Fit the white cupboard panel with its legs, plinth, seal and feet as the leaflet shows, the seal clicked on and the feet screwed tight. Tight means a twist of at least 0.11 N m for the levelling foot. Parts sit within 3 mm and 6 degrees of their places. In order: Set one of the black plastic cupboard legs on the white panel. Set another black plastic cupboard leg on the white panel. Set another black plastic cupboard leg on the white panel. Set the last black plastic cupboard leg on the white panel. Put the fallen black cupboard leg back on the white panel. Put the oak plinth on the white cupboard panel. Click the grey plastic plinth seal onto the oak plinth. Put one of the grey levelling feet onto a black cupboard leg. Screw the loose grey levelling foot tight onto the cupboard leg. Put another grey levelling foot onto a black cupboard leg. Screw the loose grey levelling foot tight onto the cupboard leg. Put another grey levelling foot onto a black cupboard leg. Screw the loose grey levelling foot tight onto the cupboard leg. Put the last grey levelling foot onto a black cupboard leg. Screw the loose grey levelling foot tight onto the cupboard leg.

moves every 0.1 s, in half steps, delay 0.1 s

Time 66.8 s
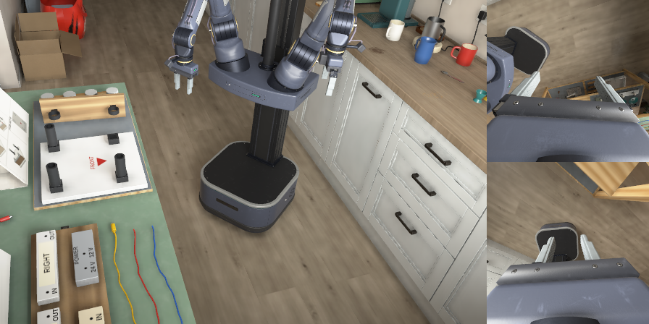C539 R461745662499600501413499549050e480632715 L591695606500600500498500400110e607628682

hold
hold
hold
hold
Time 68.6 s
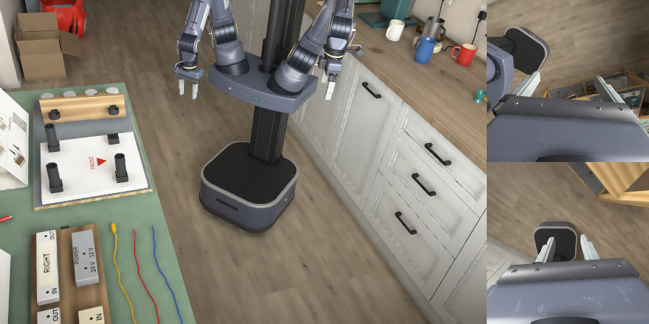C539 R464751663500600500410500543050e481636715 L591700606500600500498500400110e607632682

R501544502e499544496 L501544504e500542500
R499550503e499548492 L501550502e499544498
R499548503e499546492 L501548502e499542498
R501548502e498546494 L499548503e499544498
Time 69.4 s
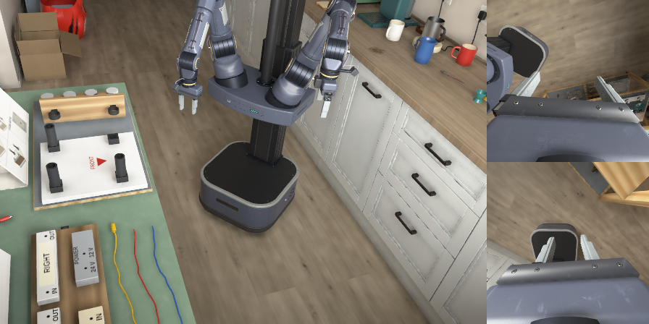C539 R464770663500600500410500543050e481654714 L591719606500600500498500400110e607649682

R499542503e499544498 L499542503e500544500
R501542502e499544498 L499542503e500544500
R501542502e499544498 L501542504e500544500
R501544502e499546498 L501542504e500544500
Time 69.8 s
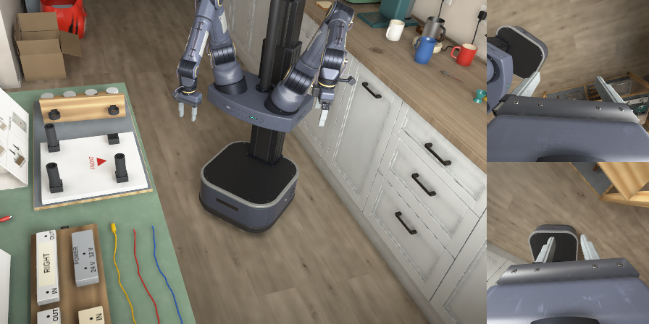C539 R464778663500600500410500543050e481662714 L591727606500600500498500400110e607658682

R501540502e500544500 L499540503e500544500
R501542502e499544498 L499542503e499544498
R499544503e499544498 L499542503e499544498
R499542503e499544498 L501540502e500542500
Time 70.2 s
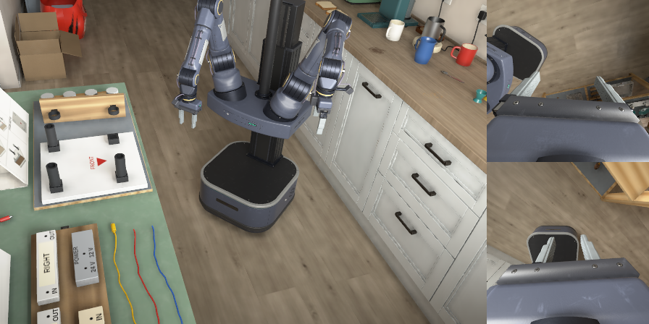C539 R464789663500600500410500543050e481672714 L591737606500600500498500400110e607668682

R501540502e500544500 L501540502e500542500
R501540502e500544500 L501540502e500544500
R501540502e500544500 L499540503e500544500
R499542503e499544498 L499542503e499544498
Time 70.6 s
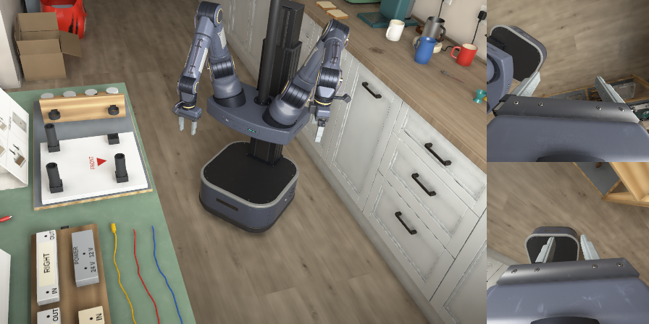C539 R464797663500600500410500543050e481681714 L591746606500600500498500400110e607677682

R501542502e499544498 L501542502e499544498
R501542502e499544498 L501542502e500544500
R501544502e499544498 L501542502e500544500
R499542503e499544498 L499542503e500544500
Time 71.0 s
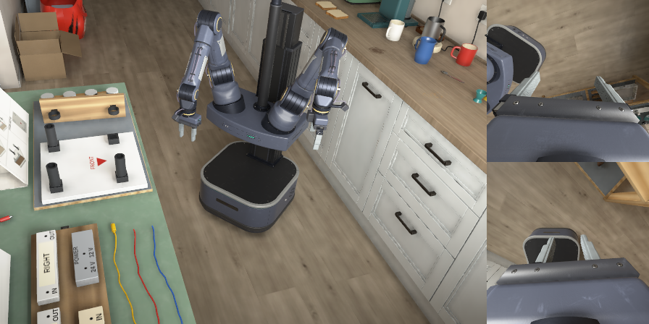C539 R464806663500600500410500543050e481690714 L591755606500600500498500400110e607686682

R499544503e499544498 L499542503e500544500
R500542500e500544500 L501540502e500544500
R501542502e499544498 L501540502e500544500
R501542502e499544498 L501542502e500544500
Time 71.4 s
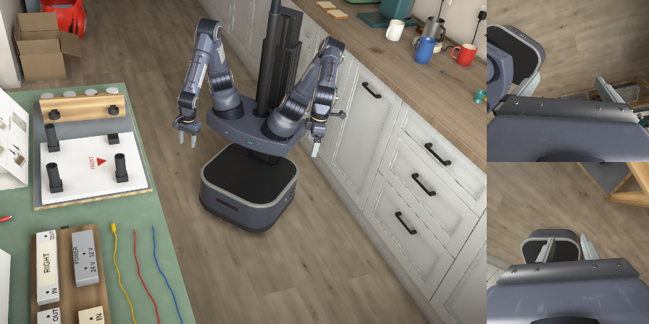C539 R464816663500600500410500543050e481699714 L591764606500600500498500400110e607695682

R501542502e499544498 L499542503e499544498
R500540500e499544498 L499542503e499542498
R499540503e499544498 L499540503e500542500
R499540503e500542500 L501538502e500542500
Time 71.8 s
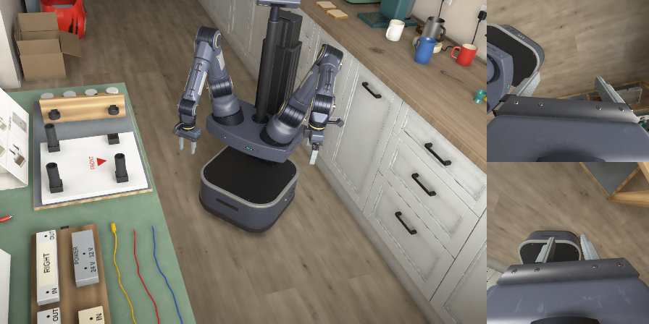C539 R464825663500600500410500543050e481708714 L591773606500600500498500400110e607704682

R501540502e500542500 L501538502e500542500
R500542500e499544498 L501542502e499544498
R501542502e499544498 L501542502e499544498
R501542502e499544498 L501542502e499542498
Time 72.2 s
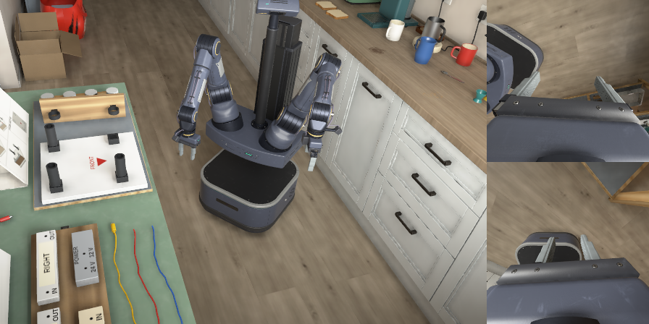C539 R464833663500600500410500543050e481716714 L591782606500600500498500400110e607712682

R501540502e500542500 L499540503e500542500
R498538501e500542500 L499538503e500542500
R498536501e499542503 L499534503e500544500
R501530502e500540506 L500528500e500544500
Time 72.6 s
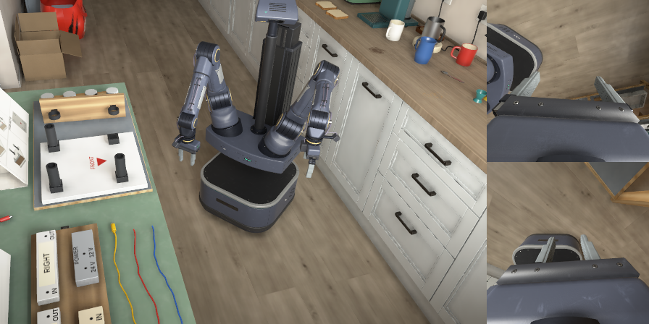C539 R464842663500600500410500543050e481725714 L591791606500600500498500400110e607721682

R501520502e500530506 L500520500e500532500
R500514500500500500500e500518500 L501514502e500520500
R500508500e499510496 L499508503e500508500
hold
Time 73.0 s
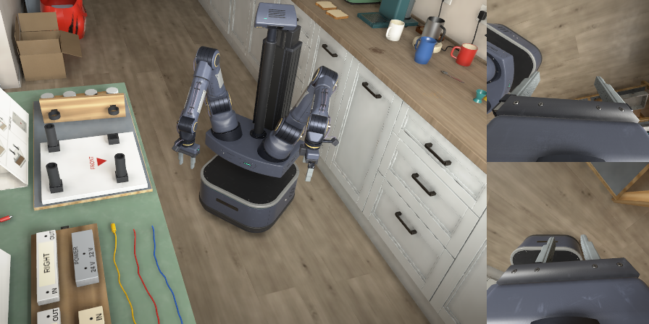C539 R464846663500600500410500543050e481731716 L591795606500600500498500400110e607728682

hold
hold
R501504502 L501504502
R501516502e499516498 L501516502e499516498
R500532500e500534500 L501532502e500534500
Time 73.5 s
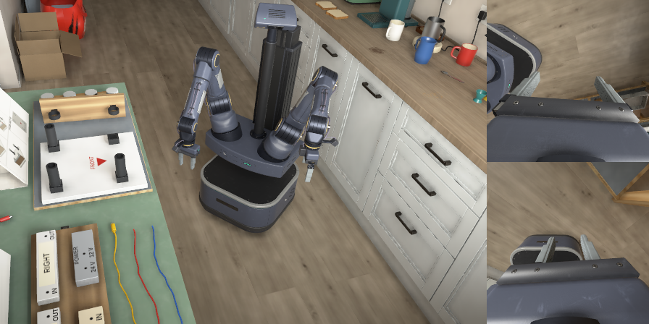C539 R464847663500600500410500543050e481732715 L591795606500600500498500400110e607728682

R498546501e499546498 L500544500e500546500
R498552501e499548492 L500552500e499546498
R501550502e500546494 L501550502e499542498
R501546502e499544496 L501546502e500542500
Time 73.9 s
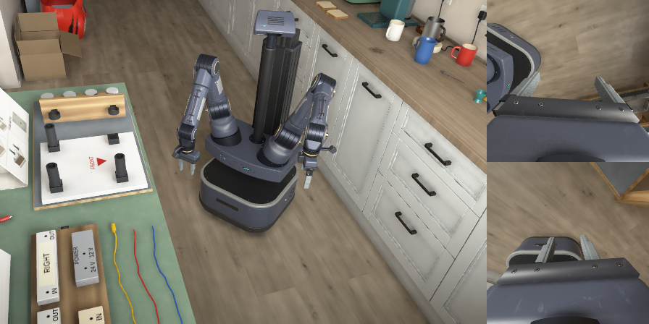C539 R464857663500600500410500543050e481740715 L591806606500600500498500400110e607736682

R501542502e500542500 L501538502e500542500
R499538503e501542502 L499536503e500544500
R501524502e501534508 L499524503e501540502
hold
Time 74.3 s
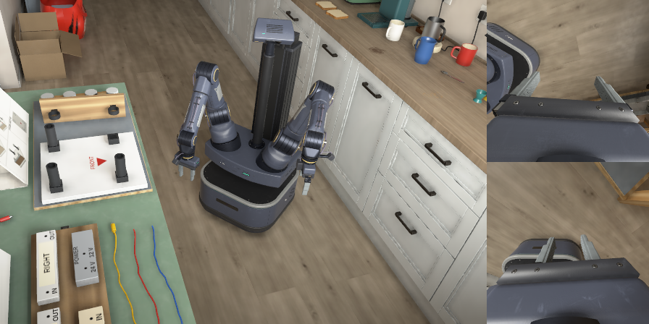C539 R464865663500600500410500543050e481749714 L591814606500600500498500400110e607745682

hold
hold
hold
hold
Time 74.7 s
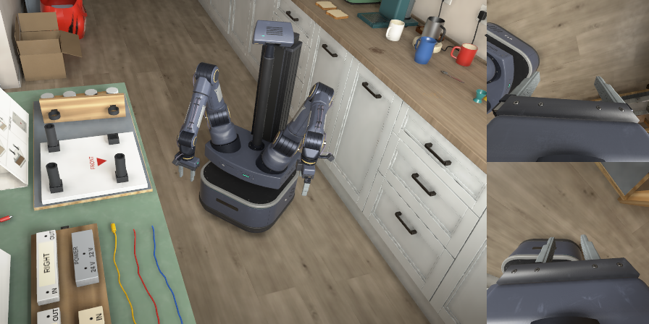C539 R464866663500600500410500543050e481751716 L591814606500600500498500400110e607748683

R489536493491496503500
R478576484479490505464
R473602482473488507500
R472606480469488508500
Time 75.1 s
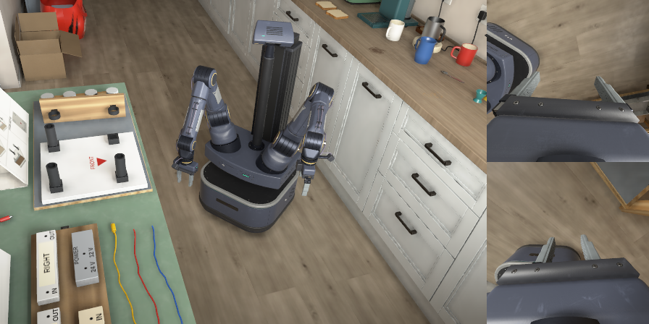C539 R461876661498600491408502539050e479753712 L591814606500600500498500400110e607748682

R472604478469488508500
R470608479466488507500
R472604478466488507500
R472608478467488509500
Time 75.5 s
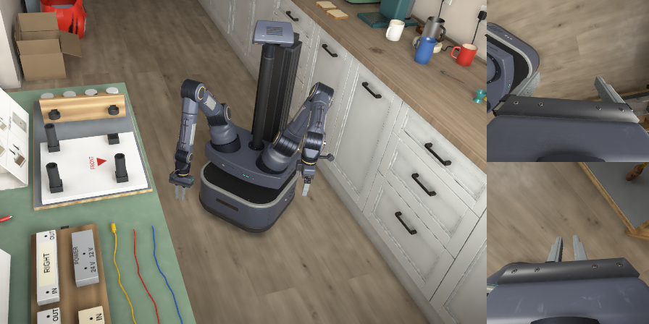C539 R455898656494595469405504531014e466765700 L591814606500600500498500400110e607748682

R472604478469486508500
R472604480468486506500
R472604480466488507500
R474604479467488509500
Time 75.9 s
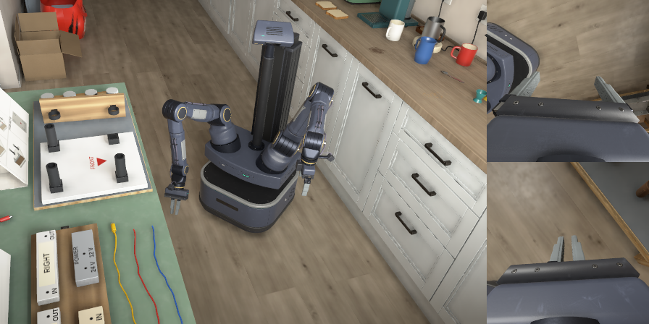C539 R450920651494586449402505521014e447789692 L591814606500600500498500400110e607748683

R474604479469488508500
R474602479468488506500
R472602480468488506500
R475602481469488508500e478648528
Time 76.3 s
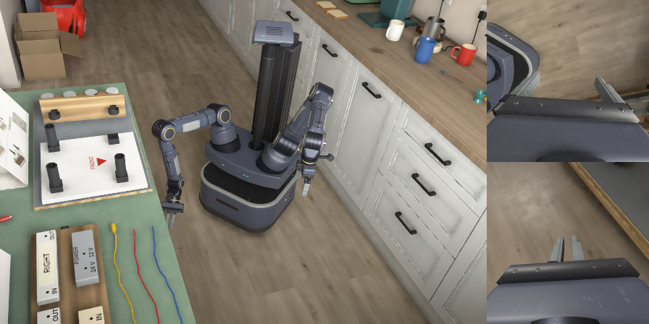C539 R445939647494574433401504513014e434819693 L591814606500600500498500400110e607748683

R480588484471490508500e496632525
R484570489477492506500e501604527
R490540495487494504500e502558518
Re502522506
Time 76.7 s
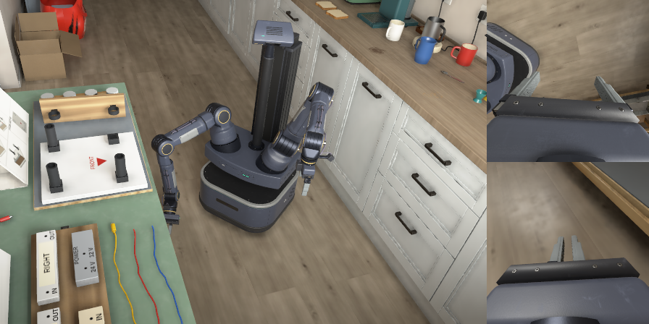C539 R440957644496559419400501505014e431845699 L591814606500600500498500400110e607748683

hold
hold
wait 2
R499500498
hold
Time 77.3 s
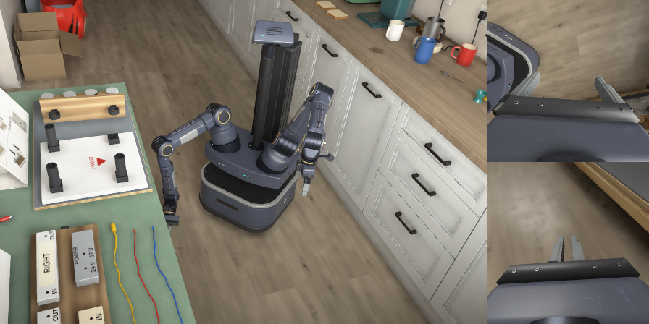C539 R440959644497557418400500504014e431848699 L591814606500600500498500400110e607748683

hold
hold
R503466516509510497500
R506430532519520494500
R506408542525524494500
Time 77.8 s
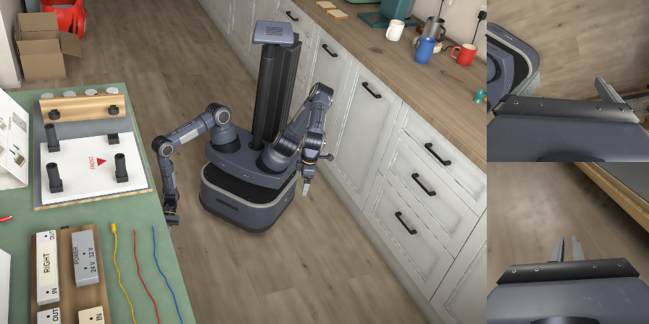C539 R440957645495559420400500506014e431845699 L590814606500600500498500400110e607748683

R505406551529526492500
R500404557529528492500
R497406560529528492528
R494412563531526492500
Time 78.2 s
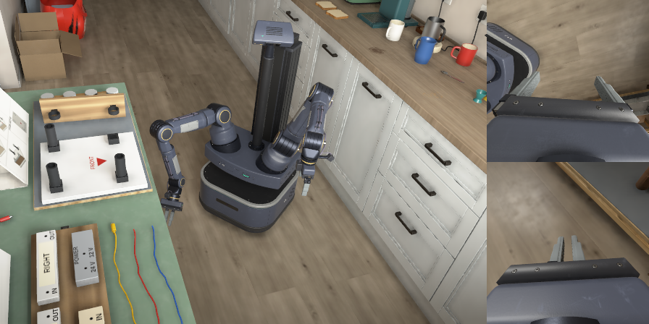C539 R441938655485574434403502525014e431818696 L591814606500600500498500400110e607748682

R491414566529526492500
R488414571525528492500
R486418577520528489500
R477422584517526488500
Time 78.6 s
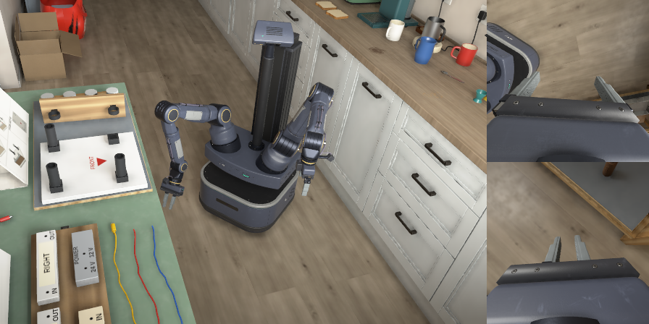C539 R439920668479586454410501543034e438792699 L591814606500600500498500400110e607748682

R469428589515524489500
R463434592515522489500
R460438594513522489500
R455438593513522489500
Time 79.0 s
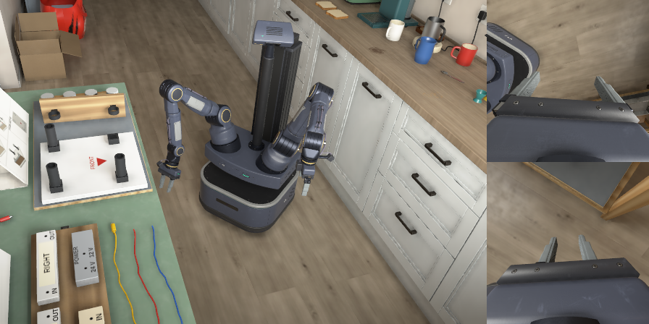C539 R433905686479592468419502558042e441773715 L591814606500600500498500400110e607748682

R452440590513522489500
R448438589513522489500
R445436588513524489500
R445432582513524489500
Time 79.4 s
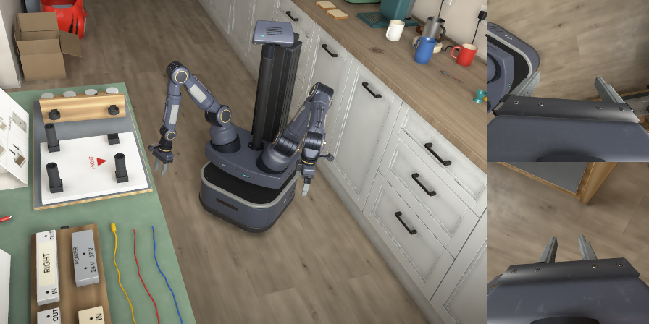C539 R425894703482596478428502569042e447761733 L591814606500600500498500400110e607748682

R444428573513524489500
R443420563511522490500
R441412556509518490500
R441410549508516491500
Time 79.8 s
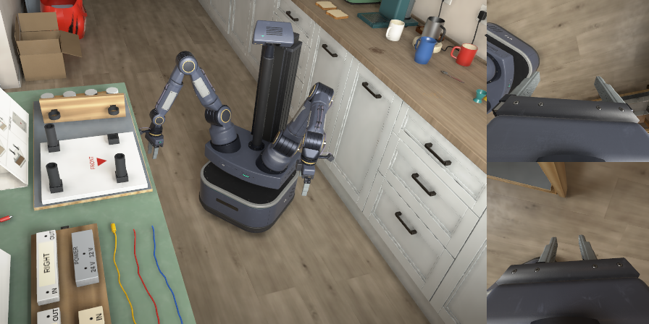C539 R412878720488599490442501581042e456753745 L590814606500600500498500400110e607748682

R439410546506514494500
R439410539504512494500
R438410536503512495500
R437410532503512495500
